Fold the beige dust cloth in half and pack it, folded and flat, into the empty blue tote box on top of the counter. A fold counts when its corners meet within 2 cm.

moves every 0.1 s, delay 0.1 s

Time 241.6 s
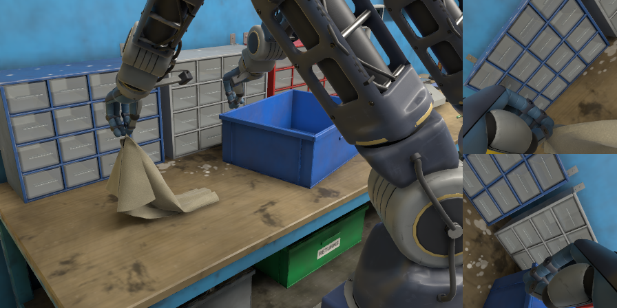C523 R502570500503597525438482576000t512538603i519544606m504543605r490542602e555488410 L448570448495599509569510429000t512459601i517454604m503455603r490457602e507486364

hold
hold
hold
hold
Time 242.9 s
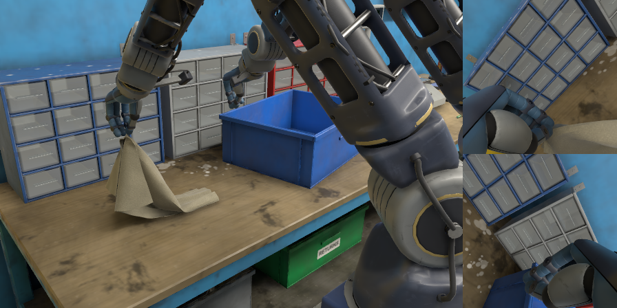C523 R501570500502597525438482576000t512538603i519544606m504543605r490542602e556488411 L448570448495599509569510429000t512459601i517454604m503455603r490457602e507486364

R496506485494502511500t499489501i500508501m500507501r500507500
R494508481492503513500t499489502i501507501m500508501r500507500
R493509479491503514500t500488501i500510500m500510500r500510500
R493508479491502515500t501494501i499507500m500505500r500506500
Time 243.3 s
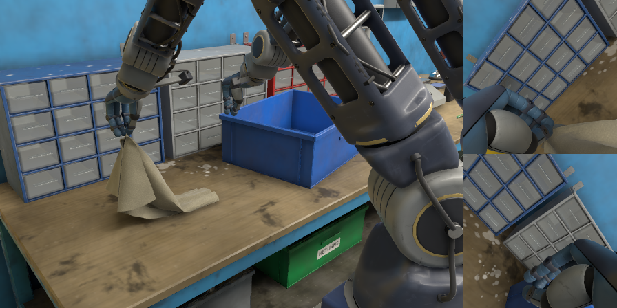C523 R498574492487598515444480581007t511529604i519548607m504550606r490549602e565483418 L448570448495599509569510429000t512459601i517454604m503455603r490457602e507486364

R494508479491502515500t501493500i499510499m500507500r500508500
R493508478491503514500t500496500i499506499m500504500r500505500
R492508478491502514500t500494500i500507499m500506500r500507500
R492509478491502515500
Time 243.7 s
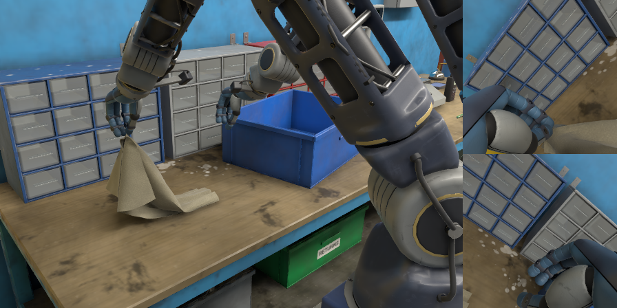C523 R494578483466594503452480585023t512521604i518558606m503557605r489557602e573482430 L448570448495599509569510429000t512459601i517454604m503455603r490457602e507486364

R493509478490502515500t501498501i499502499
R493510478490502515500
R493510478491503515500
R492510478491503514500
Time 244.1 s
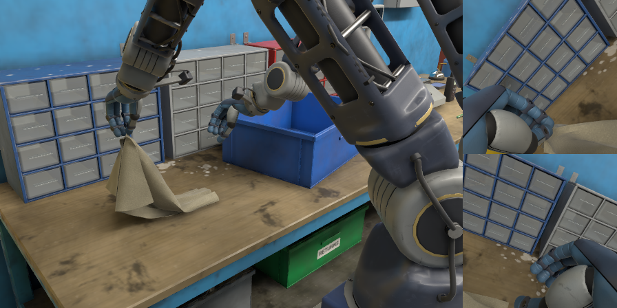C523 R490582473445583492460482590029t512518605i517560605m503560605r489561602e575486440 L448570448495599509569510429000t512459601i517454604m503455603r490457602e507486364

R492509480491502514500
R493509481491502515500
R493509483491503515500
R492509483491503514500
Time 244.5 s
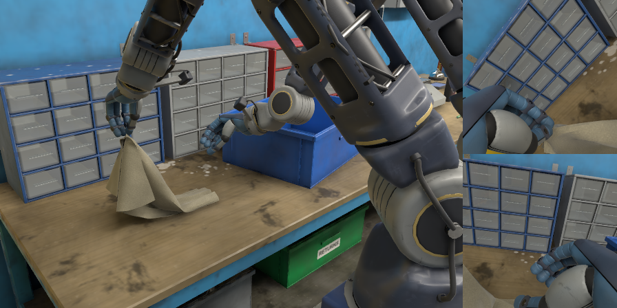C523 R486586464428567484467487594029t513518605i517560605m503560605r489561602e573493449 L448570448495599509569510429000t512459601i517454604m503455603r490457602e507486364

R487512477491502514500e484528523
R482516472492502514500
R477519471492503514500
R474519471491503515500
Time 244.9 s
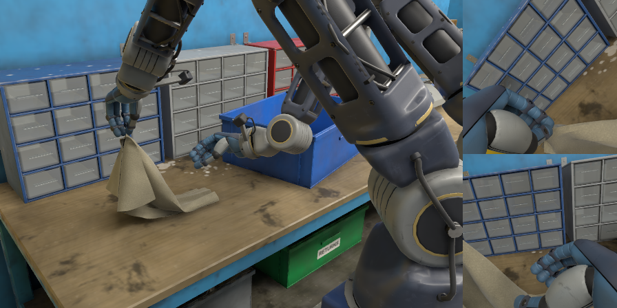C523 R478592454415548479473493596029t513518605i517560605m503560605r489561602e563507457 L448570448495599509569510429000t512459601i517454604m503455603r490457602e507486365

R474518473491502514500
R477517476492502513500
R483512482495502510500
R490507489497501506500
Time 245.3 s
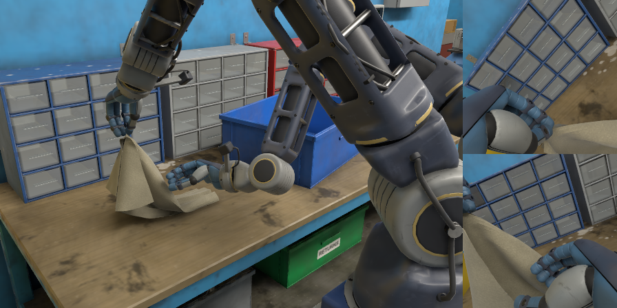C523 R467599443406527478478501597029t513518605i517560605m503560605r489561602e550525459 L448570448495599509569510429000t512459601i517454604m503455603r490457602e507486365

R495503495
hold
R501499499500500500500
hold
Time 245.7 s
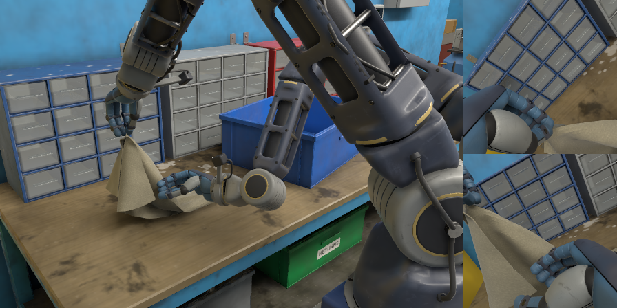C523 R464600441405523478478502598029t513518605i517560605m503560605r489561602e549527459 L448570448495599509569510429000t512459601i517454604m503455603r490457602e507486365

hold
hold
R499499505t500498500i500502500m500502500r500502500
R497500509
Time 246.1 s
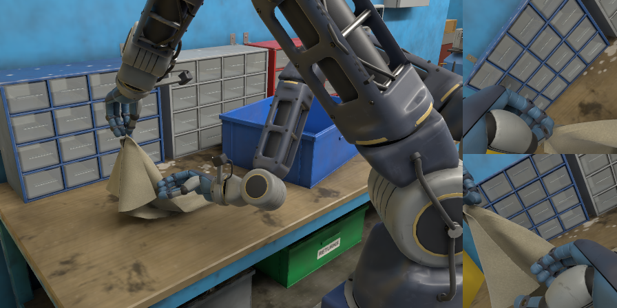C523 R464600441405523478478502598029t513518605i517560605m503560605r489561602e549527459 L448570448495599509569510429000t512459601i517454604m503455603r490457602e507486365

R494501508
R490501503
R488501497t500499500
R488501492
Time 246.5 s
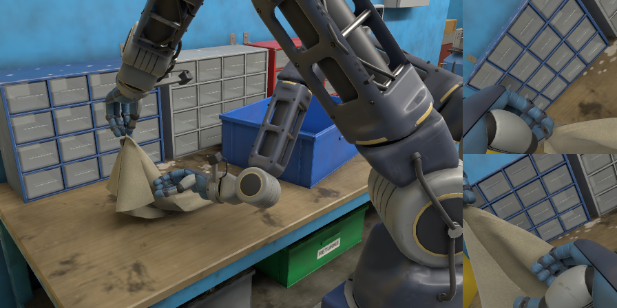C523 R460601444405523478478502598033t512517605i517562605m503562605r489563602e548528459 L448570448495599509569510429000t512459601i517454604m503455603r490457602e507486365

R488502490
R490502490
R494501493
R499499498
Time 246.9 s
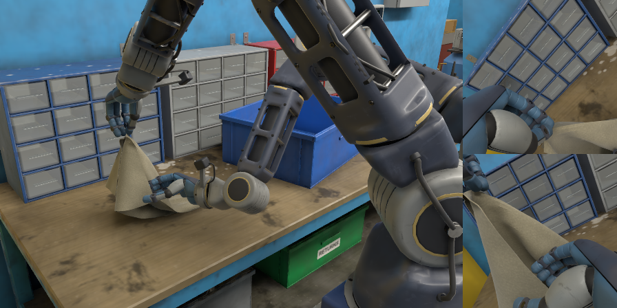C523 R455602440405523478478502598033t512516605i517562605m503562605r489563602e545531456 L448570448495599509569510429000t512459601i517454604m503455603r490457602e507486365

hold
Rt500506500i500496500m500495500r500495500
hold
Rt500506500i500496500m500494500r500495500
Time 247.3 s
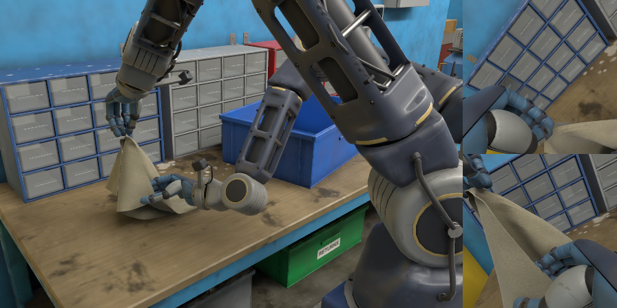C523 R455602440405523478478502598029t512519605i517560605m503560606r489561602e545531456 L448570448495599509569510429000t512459601i517454604m503455603r490457602e507486365

Rt500505500i500496500m500494500r500495500
Rt500505500i500496500m500494500r500495500
Rt500505500i500496501m500494500r500495500
Rt500505499i500496500m500494499r500495500
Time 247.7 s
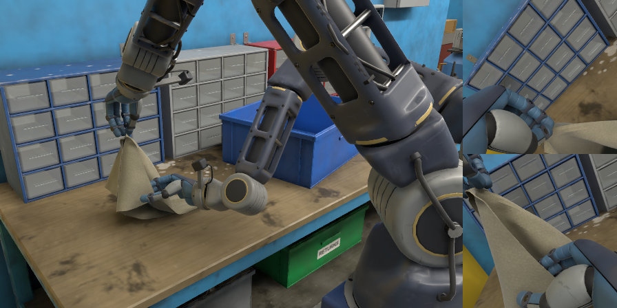C523 R455602440405523478478502598016t513525605i517556605m503553606r489555602e545531456 L448570448495599509569510429000t512459601i517454604m503455603r490457602e507486365

Rt500505500i500495500m500494500r500495500
Rt500505500i500493500m500495500r500495500
Rt500504500m500495500r500495500
Rt500505500i500494500m500495500r500495500
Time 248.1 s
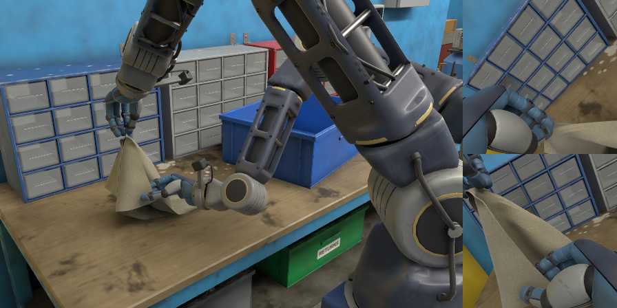C523 R455602440405523478478502598004t513531605i517549606m503546606r489549602e545531456 L448570448495599509569510429000t512459601i517454604m503455603r490457602e507486365

Rt500505500i500493500m500495500r500495500
Rt500505500i500493499m500495500r500495500
Rt500506499i500493498m500495499r500495500
Rt500507499i500496499m500498499r500495500
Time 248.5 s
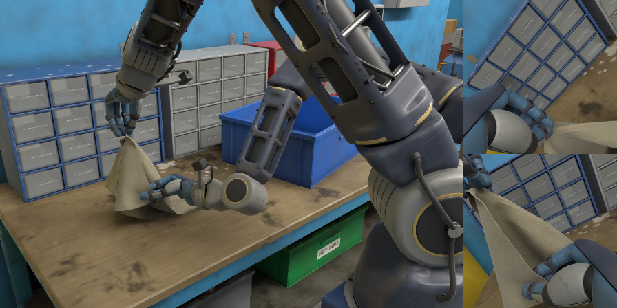C523 R455602440405523478478502598000t513533606i518544606m503542607r489543602e545531456 L448570448495599509569510429000t512459601i517454604m503455603r490457602e507486365

Rt501512496i499493498m500496498
Rt502520492i499489495m501493496
Rt502524489i498485493m501491495
Ri498485494
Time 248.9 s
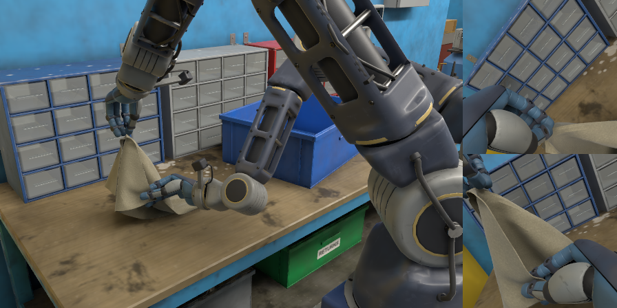C523 R455602440405523478478502598000t513535605i519544606m503540606r489539602e545531456 L448570448495599509569510429000t512459601i517454604m503455603r490457602e507486365

Ri496486494
Rt501522491
hold
hold
